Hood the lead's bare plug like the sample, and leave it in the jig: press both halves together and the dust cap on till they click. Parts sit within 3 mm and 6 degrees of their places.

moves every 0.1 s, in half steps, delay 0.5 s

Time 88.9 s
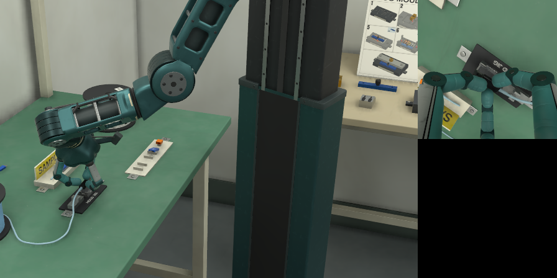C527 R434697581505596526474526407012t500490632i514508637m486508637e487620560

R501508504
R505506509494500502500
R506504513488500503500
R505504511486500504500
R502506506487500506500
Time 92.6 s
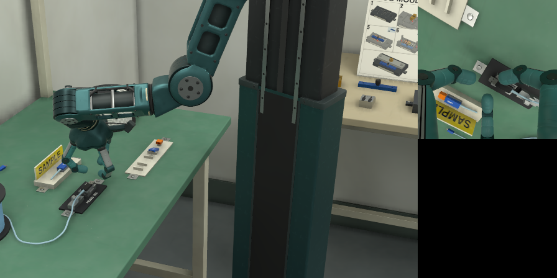C527 R441693591502599515465515408036t500473637i523513637m477513637e497625566

R561502587468556498500
R559502586470554496500
R552504577473546493500
R545508565479534493500
R533514545486522495500
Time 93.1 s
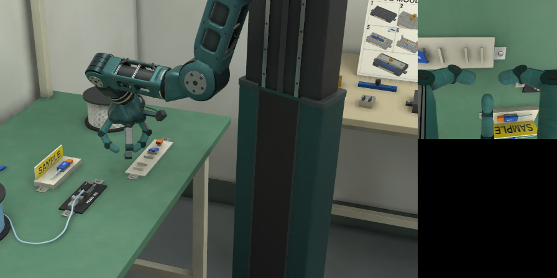C527 R457693613495599489423489437037t500473637i523513637m477513637e504626576

R519522526495512497500
R507518511499504498500
R503508503
hold
hold
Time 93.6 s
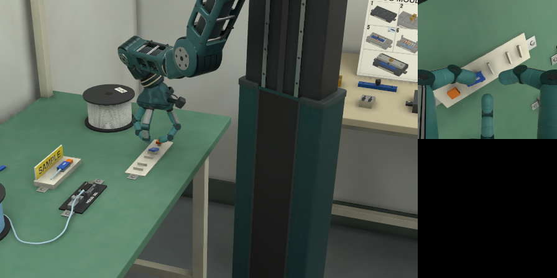C527 R470695632490594468405481476037t500473637i523513637m477513637e500621595

R499502498t500501500i499500500m501500500
R494508493
R489514489501500502500
R490516492t500501500
R495514497
R498510501
